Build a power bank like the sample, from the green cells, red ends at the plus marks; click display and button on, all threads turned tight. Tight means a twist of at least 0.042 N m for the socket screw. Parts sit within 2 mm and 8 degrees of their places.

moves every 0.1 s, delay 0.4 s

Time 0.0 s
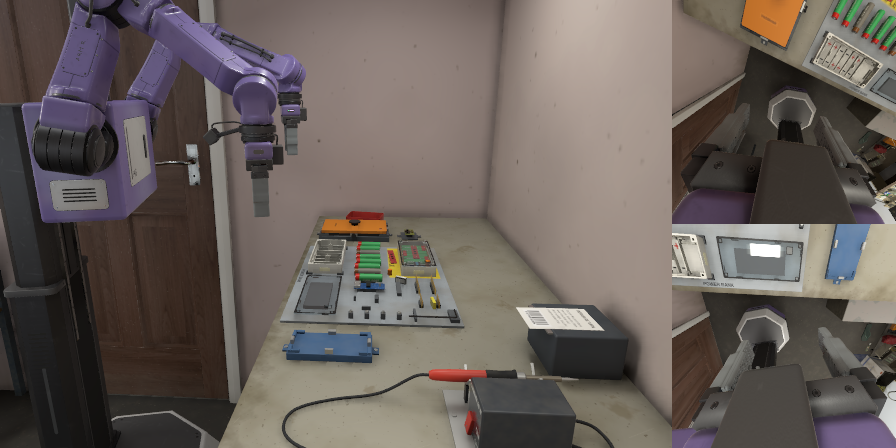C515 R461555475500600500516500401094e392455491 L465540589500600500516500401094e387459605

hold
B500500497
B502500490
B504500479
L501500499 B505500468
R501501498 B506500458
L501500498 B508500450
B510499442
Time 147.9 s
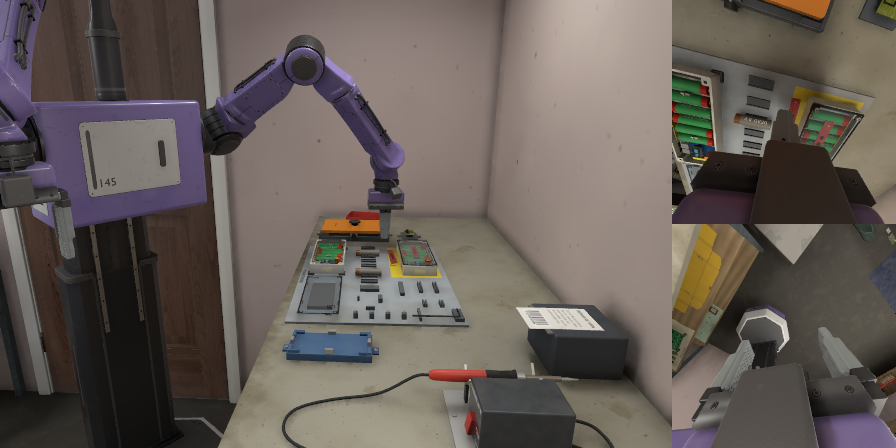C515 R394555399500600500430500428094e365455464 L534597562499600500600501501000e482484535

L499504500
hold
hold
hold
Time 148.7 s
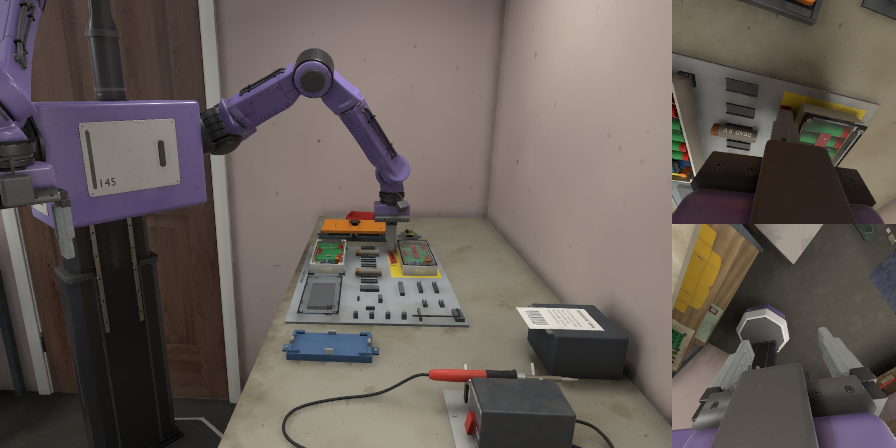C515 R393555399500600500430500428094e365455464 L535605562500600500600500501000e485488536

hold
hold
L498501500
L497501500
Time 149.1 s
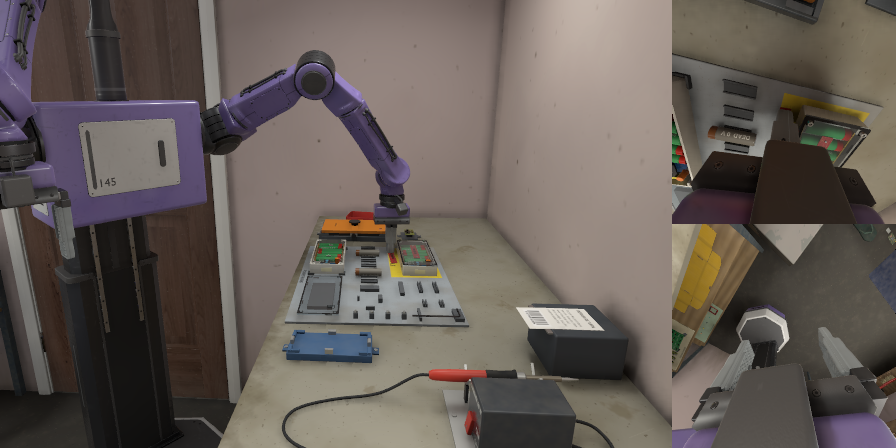C515 R394555399500600500430500428094e365455464 L535607562500600500600500501000e486490536

L496501500
L495501500
L495501500
L495501500
L495501500
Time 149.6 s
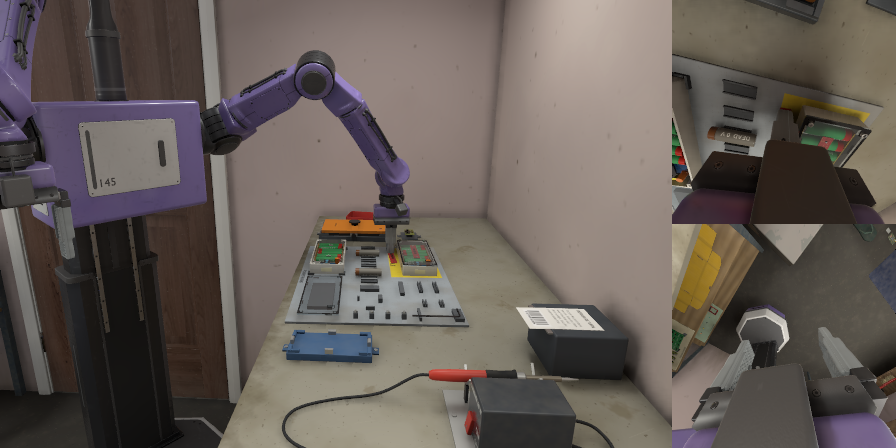C515 R394555399500600500430500428094e365455464 L535607562500600500600500501000e486489536

L495501500
hold
hold
L498500500
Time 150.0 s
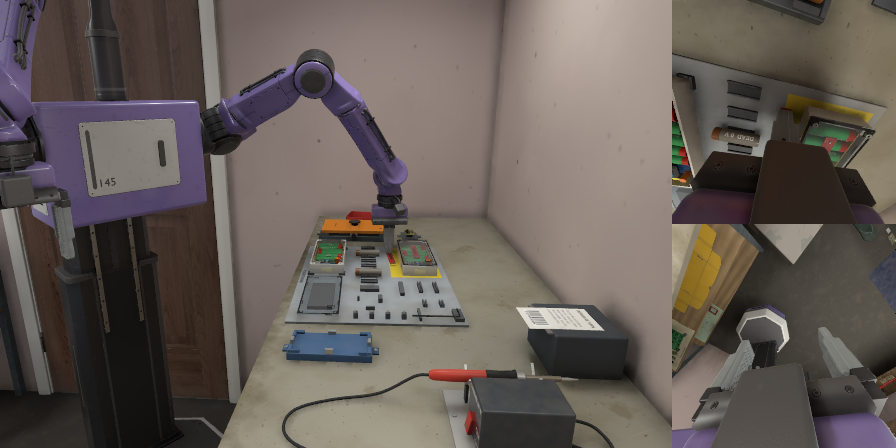C515 R393555399500600500430500428094e365455464 L534607562501600500600499501000e485488536

L499499500500500501510
L500497500500500500508
L501495499500500500516
L500495497
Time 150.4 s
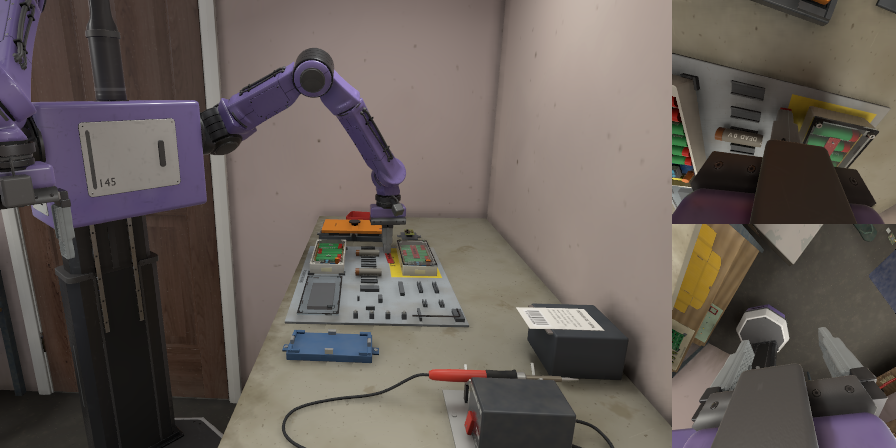C515 R393555399500600500430500428094e365455464 L533607562500600500600500501000e485488536

L500496495
hold
hold
hold
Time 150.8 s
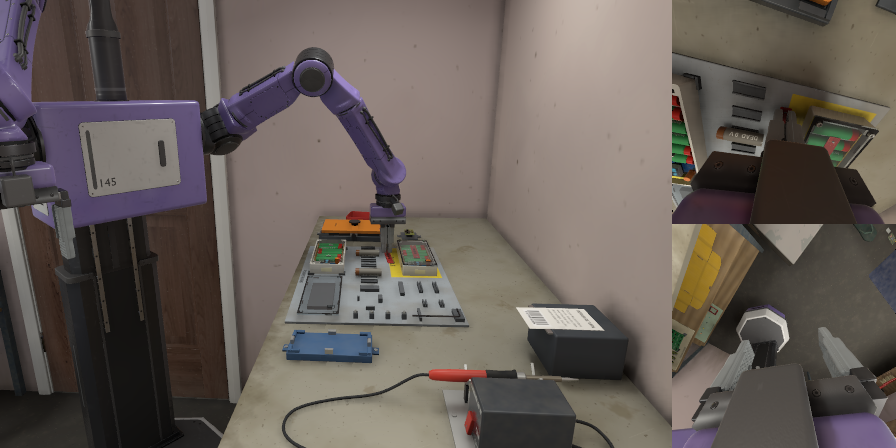C515 R394555399500600500430500428094e365455464 L533606562500600500600500501021e484487536

hold
hold
hold
L501503499500499500500
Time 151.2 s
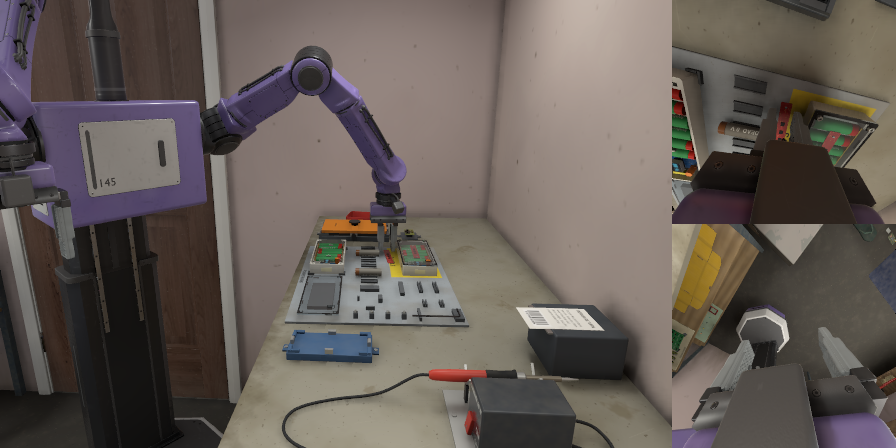C515 R394555399500600500430500428094e365455464 L533605561500600500600500501022e484487535

L501505499
L500506499
L500504500
hold
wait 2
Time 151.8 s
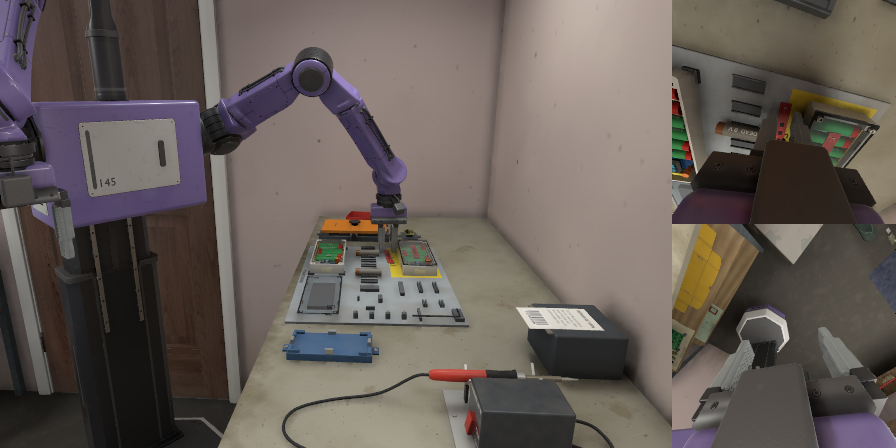C515 R394555399500600500430500428094e365455464 L533607561500600500600500502022e485488535

L500500500500500500497
L500500500500500500497
L500500500500500500497
hold
L499500500500500500497
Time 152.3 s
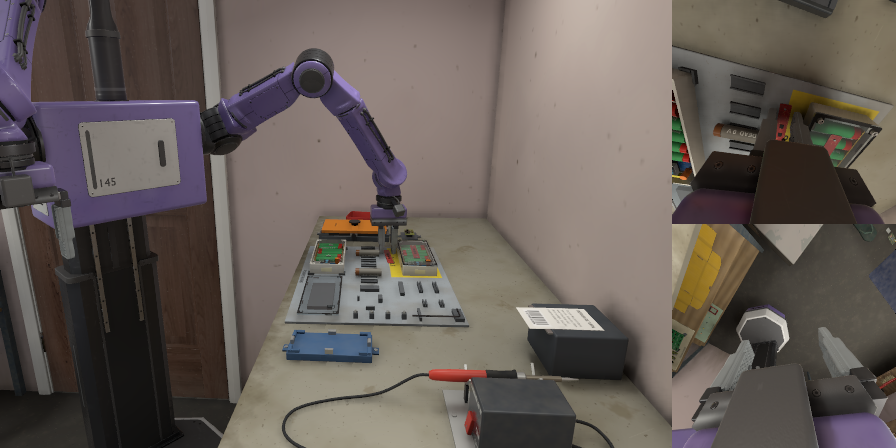C515 R394555399500600500430500428094e365455464 L533607561500600500600500502019e485488535

hold
L500500500500500500497
L500500500500500500497
L500500500500500500497
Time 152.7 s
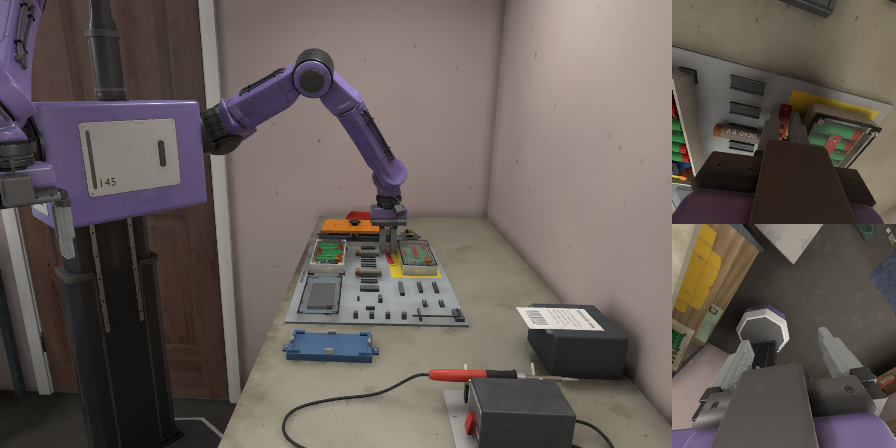C515 R394555399500600500430500428094e365455464 L533607561500600500600500502016e485488535

L500500500500500500497
L500500500500500500497
L500500500500500500497
L500500500500500500497
L500500500500500500497
L500497500500500500497
L500493500500500500497
L499486500500500500497
L499480500500502500497e491489493
L495476498500510500500e487484494
L491476496500520500497e485480498
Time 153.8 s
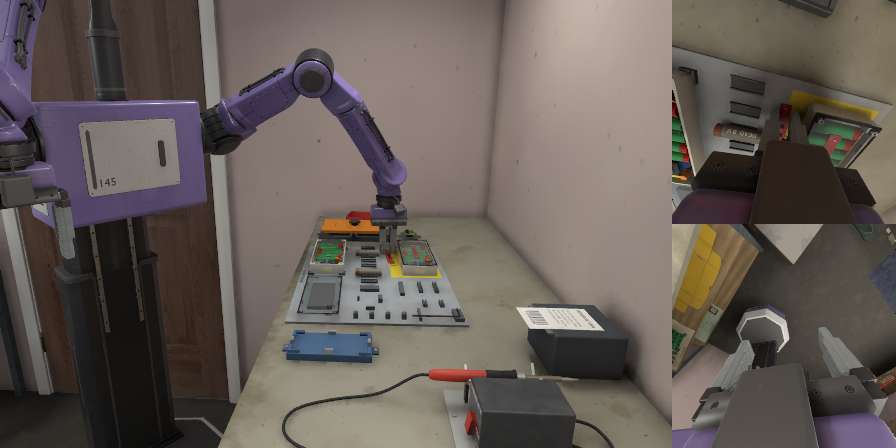C515 R394555399500600500430500428094e365455464 L533606561500600500600500502012e485488535

L492483497500518500500
L495492498500510500497
hold
hold
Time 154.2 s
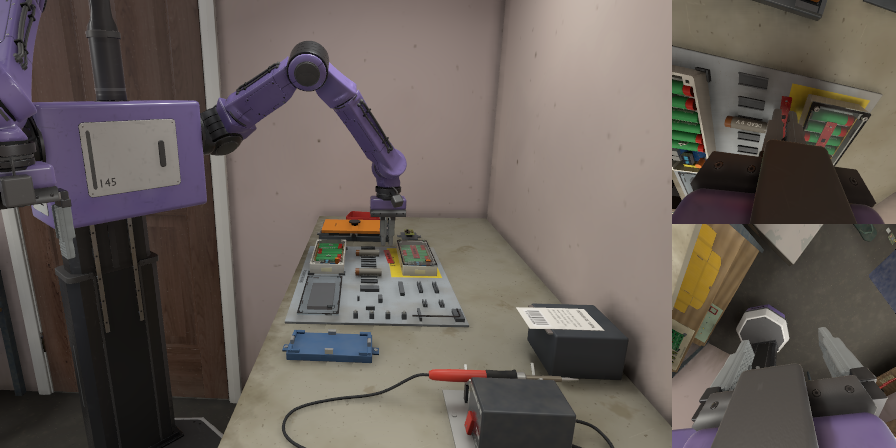C515 R394555399500600500430500428094e365455464 L532599560500600500600500491001e481483534

L503501500500495500510
L505502500500490500522
L506506500500486500500
L507510500500485501500
